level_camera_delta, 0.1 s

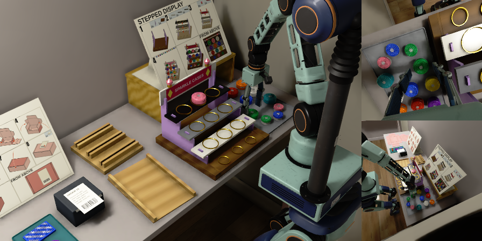R 279 1141 1592, -1 100 0, -73 0 -68, 68. Base. Camera 1206, -1 61 79, 100 1 0

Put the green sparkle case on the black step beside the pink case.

R501509501500500499500
